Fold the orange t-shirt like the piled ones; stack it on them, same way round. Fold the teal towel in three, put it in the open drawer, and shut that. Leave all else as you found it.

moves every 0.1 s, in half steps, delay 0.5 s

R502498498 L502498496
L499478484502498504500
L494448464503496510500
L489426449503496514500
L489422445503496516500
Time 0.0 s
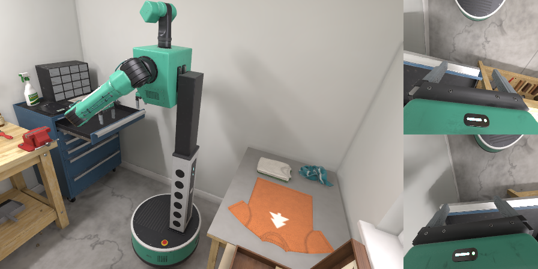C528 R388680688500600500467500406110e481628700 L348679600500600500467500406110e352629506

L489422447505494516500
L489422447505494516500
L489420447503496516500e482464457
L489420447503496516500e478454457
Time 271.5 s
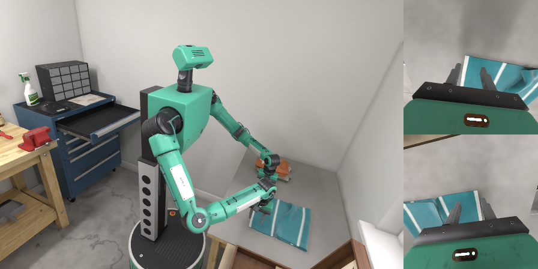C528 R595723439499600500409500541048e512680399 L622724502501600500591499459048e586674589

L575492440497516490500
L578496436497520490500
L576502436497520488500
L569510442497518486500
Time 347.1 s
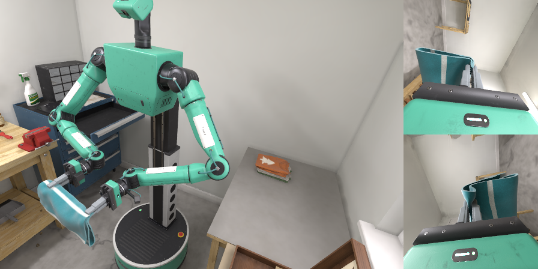C528 R362666411449507414503600506008e323641518 L413665381449508414496400493005e531637430

B499498490
R498498504500500498500 B498498483
B498497476
B498496470
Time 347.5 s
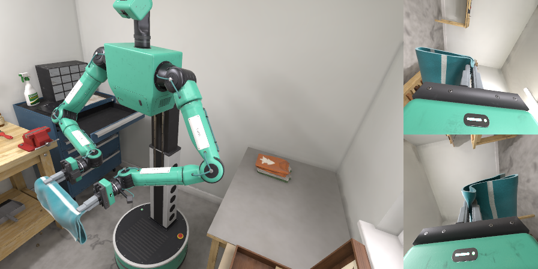C528 R357666415445507417504600506008e323641524 L406665383445508417496400494005e526637426

B497495464
B496495458
B495494452
B495493447
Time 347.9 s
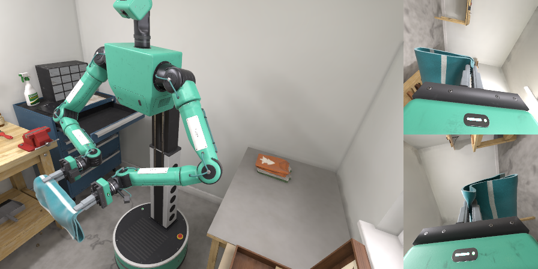C528 R353666418443507418504600506008e322641528 L402665385443508418496400494005e523637424

B495492442
B494492437
B494491432
B493491429
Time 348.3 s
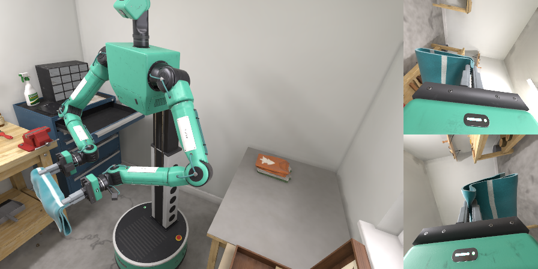C528 R341666430435507425505600505008e322641543 L386665392435508425495400494005e511637418

B493490425
B493490422
B493490419
B492490417
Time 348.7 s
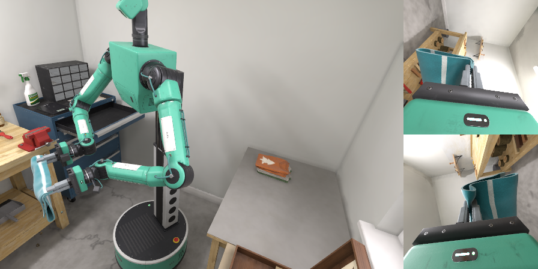C528 R325666452423507437506600504008e325641567 L363665407423508437494400495005e490637412

B492489416
B492489415
B492489414
B491489413
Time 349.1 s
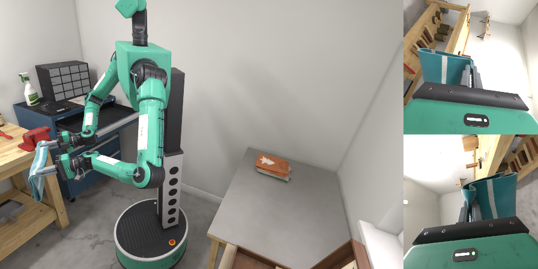C528 R309666485411507456507600503008e335641597 L336664433411507456493400497005e461637409

B491489413
B492489415
B492489416
B492489417
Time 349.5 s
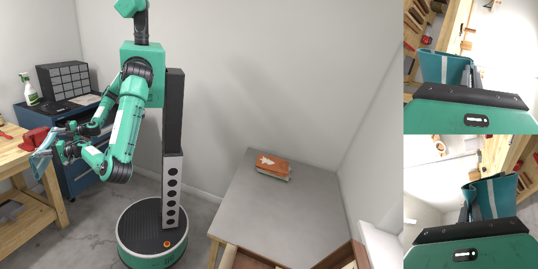C528 R302666519403507476507600501008e354641626 L317665462403507476493400498005e430637413

B493490420
B493490423
B493490426
B493491429
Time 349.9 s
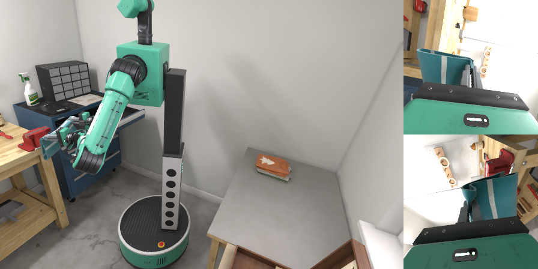C528 R304666567400507505507600499008e380641651 L302664508400507505493400500005e399637426

L504498500 B494492434
B494492438
B495493443
B495493448
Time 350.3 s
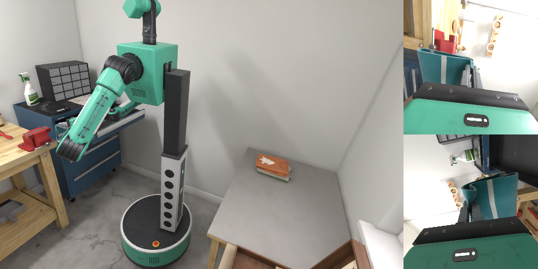C528 R315666604404507528507600498008e410641668 L299665547404507528493400502005e375637445

B496494454
B496495459
B497495465
B498496471
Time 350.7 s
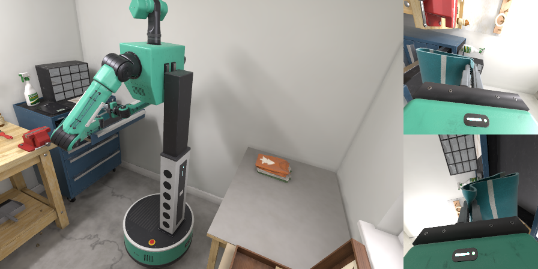C528 R331666632412507547506600496007e437641676 L305665580412507547493400503005e358637464

B498497477
B498498484
B499499491
B501500497
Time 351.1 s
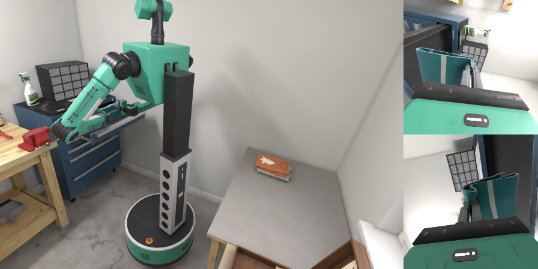C528 R346666650420507559506600495007e457641678 L312665602419507559494400504005e349637480

B508502500
B520506500
B532509500
B542512500
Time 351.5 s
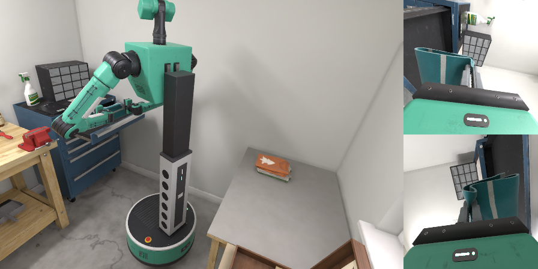C528 R355666658424507564505600495007e467641678 L317665613424508564494400505005e345637488

B549514500
B553516500
B553515501
B550514500
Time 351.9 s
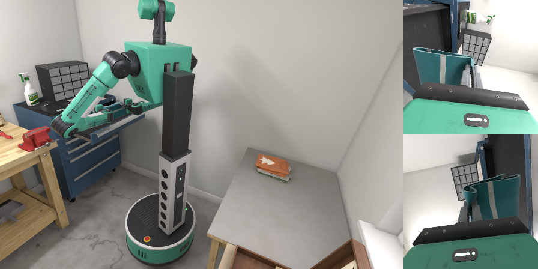C528 R353665659424507565505600495007e464641680 L315664614424507565495400505005e341637491

R508496496500500500500 B544513500
B536511500
B526507500
B513504500
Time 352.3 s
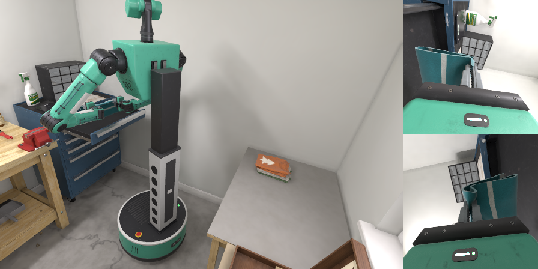C528 R332666669424507565505600495007e445641689 L295665624424508565494400505005e322637500

hold
hold
hold
hold
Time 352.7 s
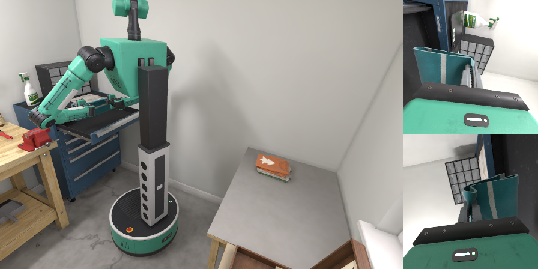C528 R314666677424508565506600495007e427641697 L277665632424508565494400505005e304637507

hold
hold
hold
hold
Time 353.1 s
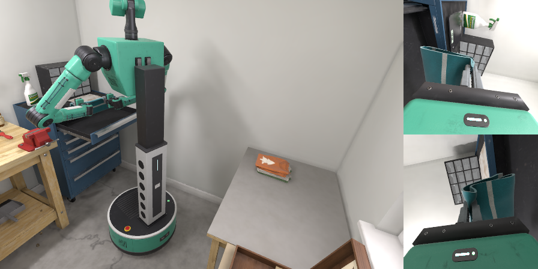C528 R312665678424507565505600495007e425641698 L274664633424507565494400505005e301637509

hold
hold
hold
hold
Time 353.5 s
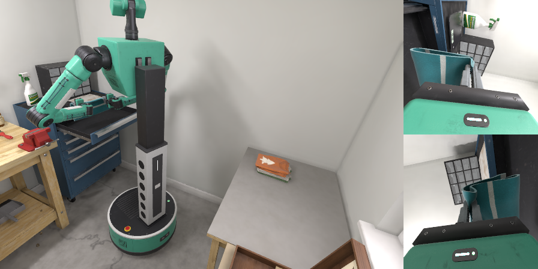C528 R311666679424508565506600495007e424641698 L274665633424508565494400505005e301637509

hold
hold
hold
hold
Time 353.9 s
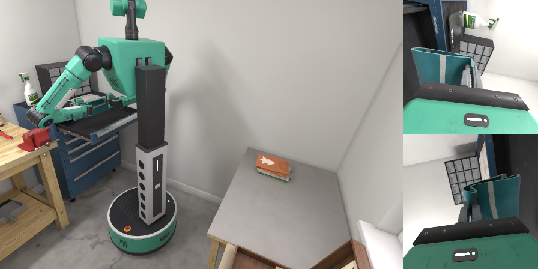C528 R312666678424507565506600495007e424641698 L274665633424507565494400505005e301637509

hold
hold
hold
hold
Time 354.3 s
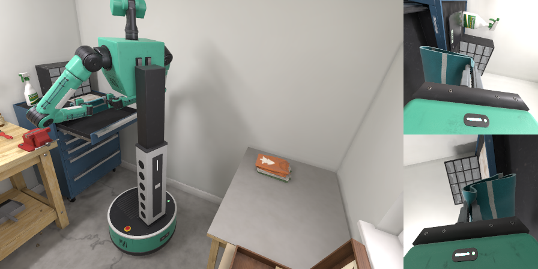C528 R312666678424507565506600495007e424641698 L274665633424507565494400505005e301637509

hold
hold
hold
R493498512500498500500 L497500510500496500500
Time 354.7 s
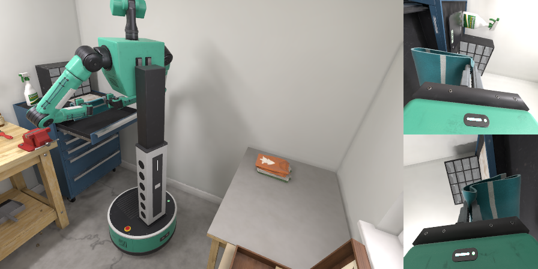C528 R312666678424507565506600495007e424641698 L274665633424507565494400505005e301637509

R485498523500494500500 L493500522500492500500
R480500529500492500500 L492502528500490500500
R482502527498494500500 L493502526498490500500
R482502527498494500500 L493504524500490500500
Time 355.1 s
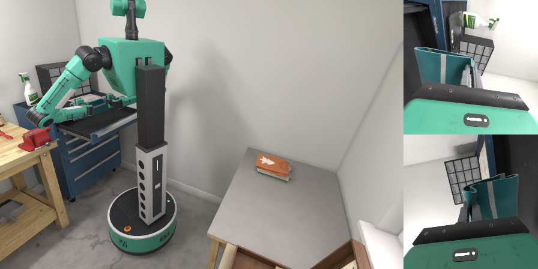C528 R312666678424507565506600495007e424641698 L274665633424507565494400505005e301637509

R483502525500492500500 L493506524500490500500
R481502525500492500500 L491508524500490502500
R480504527500492500500e491482518 L491510524500490500500
R478506529500492500500e491480518 L491512524500490500500
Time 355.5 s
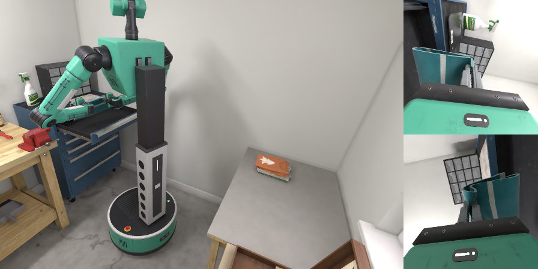C528 R308666682422507562506600496007e424639701 L272665637421507561494400504005e302640514

R478506527500490500500e493484516 L491512522498488500500
R480508527500490500500e493486514 L491514520498486500500
R480510527500490500500e493486514 L493516518500486500500
R481512525498490500500e491486510 L493518518500488500500
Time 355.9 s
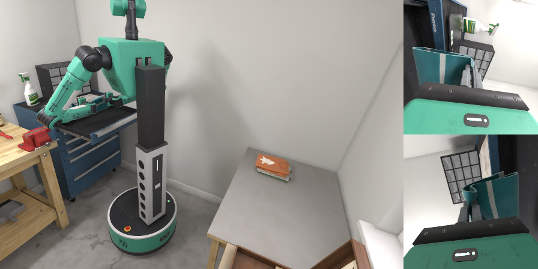C528 R304667688419507558506600496007e424636704 L270667642417507555494400504005e305644521

R479512525498490500500e489488509 L493520516500488500500
R479514523500488500500 L491526514498492498500
R479516523500488500500 L491534514
R479518521500490500500 L493538514498500496500
